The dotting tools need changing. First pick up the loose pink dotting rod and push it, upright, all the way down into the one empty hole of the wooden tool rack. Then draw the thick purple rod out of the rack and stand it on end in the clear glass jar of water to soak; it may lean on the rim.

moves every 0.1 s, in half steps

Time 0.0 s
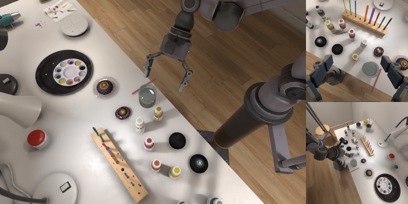C564 R511632332474579444410501543106

R500500500500500500460
R499502506501494504460
R498506516504484512460
R496510531507470523460
R494516545511456535460
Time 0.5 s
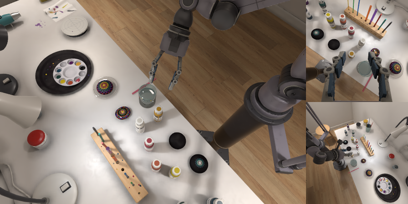C564 R511633337474578443404487527052

R493520555514448543500
R492524560517444548500
R492526560517442550500
R494528561519442550500
R492530560519442550500
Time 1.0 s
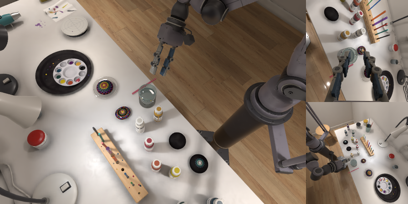C564 R509640353470574439421446473032

R492532560519444552500
R494536557519444552500
R494540557519444554500
R493544555521446554500
R493548555521446554500
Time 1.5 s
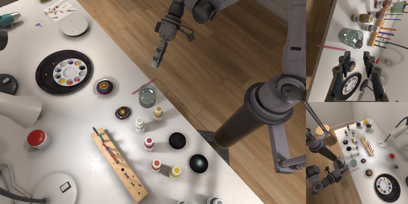C564 R507651369467569435479428434032

R493554551521448554500
R493562551522448556500
R494568547523450553500
R494572541521454550500
R496564533518464542500
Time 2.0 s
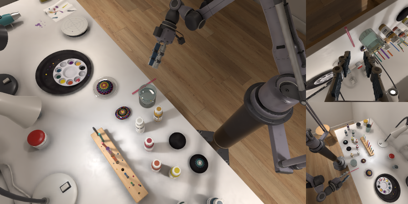C564 R505669381464564432544448427032

R497548523512476529500
R500528512508486515500
hold
R500502500
R500500500500500500500
hold
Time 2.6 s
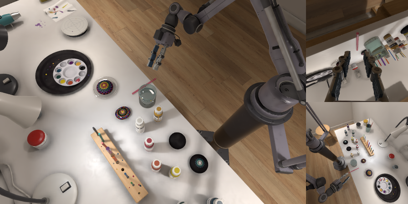C564 R505674383464563432556456430032

hold
R501506496
R505520491
R508536487
R511548480500498500500
R511550478
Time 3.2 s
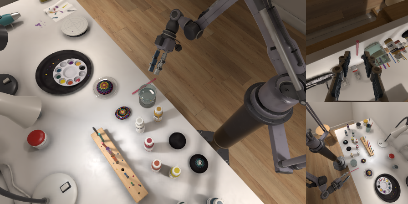C564 R507681380464563432556456430032

R507546479
R504536481
R500526484
R499516490
hold
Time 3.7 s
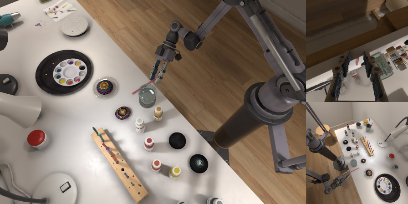C564 R508690376464563431556456430032

R500500500
hold
R500500500500500500468
hold
hold
hold
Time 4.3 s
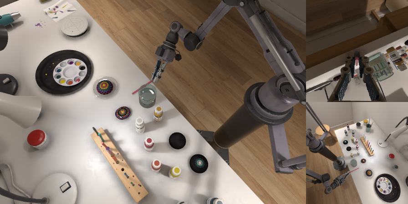C564 R508690376464563431556456430006

hold
R502488500
R502472502
R502450500499504496500
R501428496495512491500
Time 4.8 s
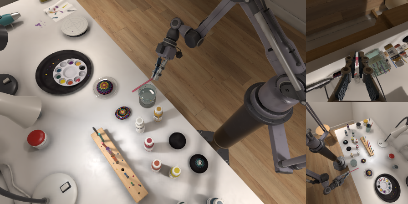C564 R508684376464564432555455429006

R498416484489526479500
R492412473483540466500
R487414463478550459500
R485418462474554457500
R484424458472556457500
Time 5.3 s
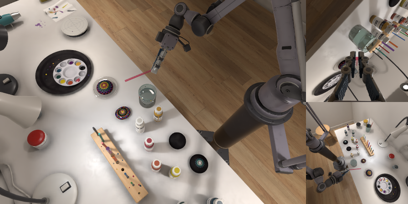C564 R506661369460566436509433426006

R484426454472558455500
R483428446470558456500
R479434436470556458500
R476438425470556460500
R474442415468558460500
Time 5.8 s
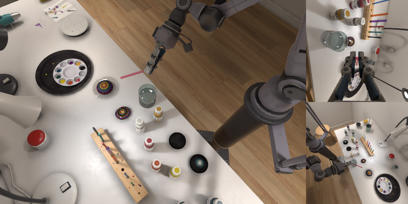C564 R500642353455568442446427457006

R475450406469556462500
R474458401471552466500
R474464399474548469500
R474470397474544471500
R474474395474542473500
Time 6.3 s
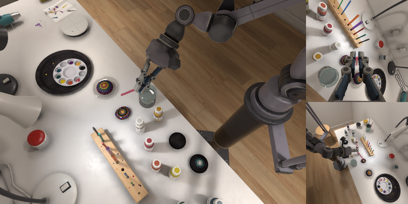C564 R493631326450569448416446508006

R472476395474542475500
R471476393474544475500
R473476393474542475500
R474476395472542475500
R474476395472542475500
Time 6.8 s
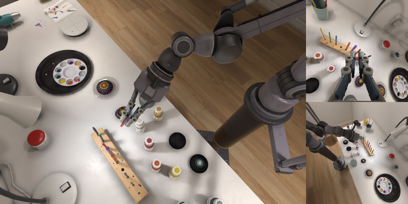C564 R485625297447570453419473552006

R474478399475540477500
R475478405475538477500
R479482422479532483500
R487488447486522488500
R492494473491512493500
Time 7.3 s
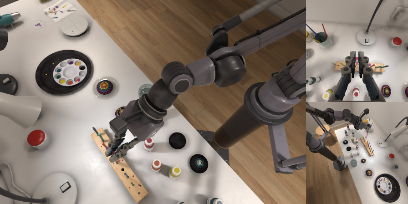C564 R479619274445571457436498577006

R497498490
hold
hold
R500504502
R498518502
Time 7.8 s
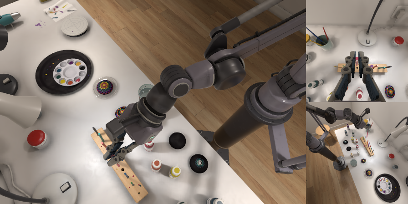C564 R479620273445571456438500578006

R498536500
R498556500
R498572500
R498580500
R500576500
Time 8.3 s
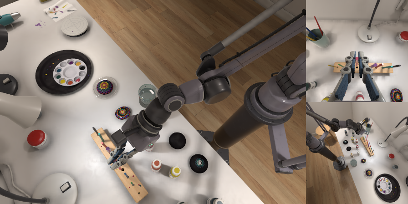C564 R478638273445571456438500578006

R500562500
R502540500
R502520500
R500506500
hold
hold
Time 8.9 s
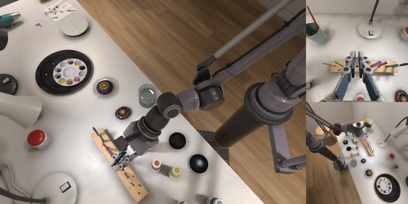C564 R479645273445571456438500578006

R501504506
R501510508
R501512506
R500512502
R500512500
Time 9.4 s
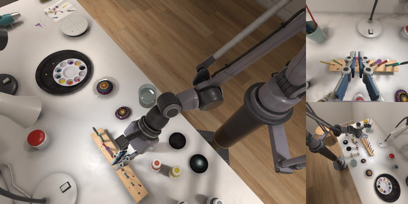C564 R479648274445571456438500578006

R500510500
R500512500
R500518500
R500524500
R500528500
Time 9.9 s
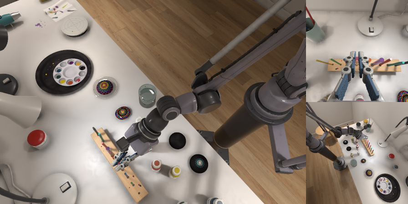C564 R479652274445571456438500578006

R500526500
R500522500
R500516500
R500510500
R500506500
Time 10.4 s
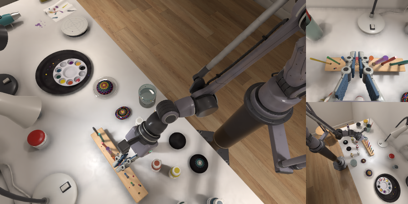C564 R479657274445571456438500578006

hold
hold
R500506500502500500514
hold
hold
hold
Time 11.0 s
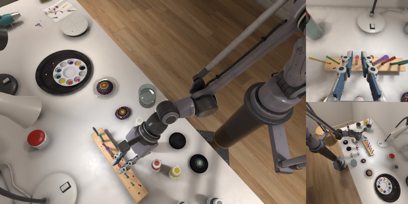C564 R479658275445571457438500578020

R500492500
R502478502
R501464508
R496454519
R484462530
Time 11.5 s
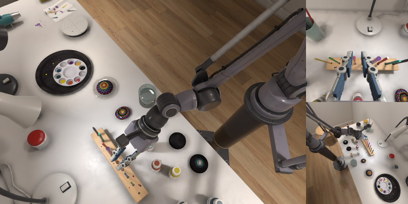C564 R478649277445571457438500578020

R467480543
R462498546
R463512541
R471524526
R483532510
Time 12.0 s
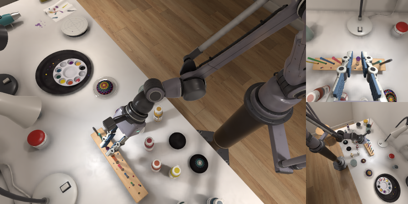C564 R470652287445571456438500578020

R492534501500500500500
R496530499
R498522498
hold
hold
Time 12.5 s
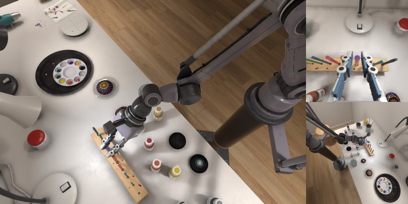C564 R469657287445571456438500578020

hold
hold
hold
hold
hold
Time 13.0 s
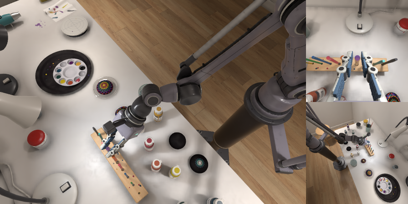C564 R469657287445571456438500578020

hold
hold
hold
hold
hold
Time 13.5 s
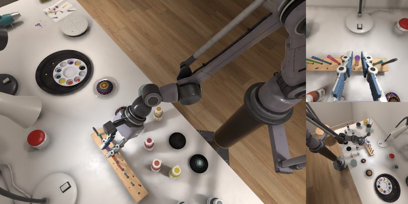C564 R469657287445571456438500578020

hold
hold
hold
hold
hold
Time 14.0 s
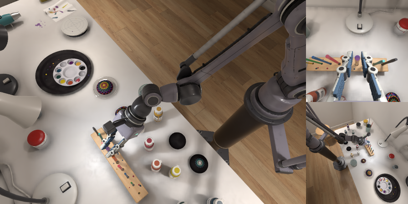C564 R469657287445571456438500578020

hold
hold
hold
hold
hold
